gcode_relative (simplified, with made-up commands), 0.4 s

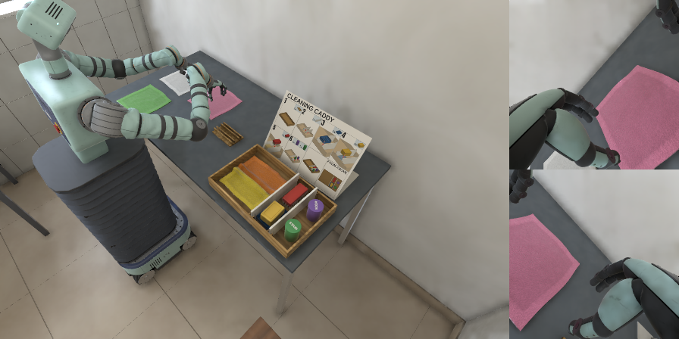R 581 -95 948, 0 0 -100, 100 0 0, 54, tips 13 6 104, 18 73 105, 3 73 105. L 583 80 947, 0 0 -100, -100 1 0, 53, tips 13 -7 105, 18 -73 105, 3 -72 106. Base. Camera -114 -1075 1858, 43 45 -78, 72 -70 0

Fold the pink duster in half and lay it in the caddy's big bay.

T1 G91 G1 X0.0 Y0.0 Z0.0 A0.0 B0.0 C0.0 S53.8
T2 G91 G1 X0.0 Y0.0 Z0.0 A0.0 B0.0 C0.0 S53.6
M100 (base) 16.4 44.6 0.0
